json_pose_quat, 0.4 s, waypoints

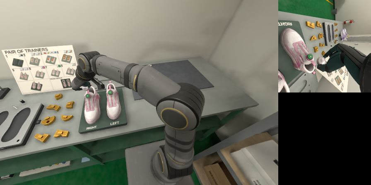R 431 333 1018, 55 -2 -84, -17 98 -14, 14, tips 13 22 105, 12 58 105, 6 38 53. Base. Head -12 48. Camera 16 143 1387, 66 -14 -74, -21 -98 0
{"arm": {"position": [0.431, 0.333, 1.018], "rotation": [0.283, -0.101, 0.953, -0.042], "gripper": 0.014, "thumb": [0.013, 0.022, 0.105], "index": [0.012, 0.058, 0.105], "middle": [0.006, 0.038, 0.053]}, "base": [0.000, 0.000, 0.000], "head": [-0.209, 0.837]}

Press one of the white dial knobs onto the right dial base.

{"arm": {"position": [0.413, 0.349, 0.982], "rotation": [0.310, -0.123, 0.941, -0.050], "gripper": 0.000, "thumb": [0.013, 0.030, 0.103], "index": [0.014, 0.050, 0.103]}}
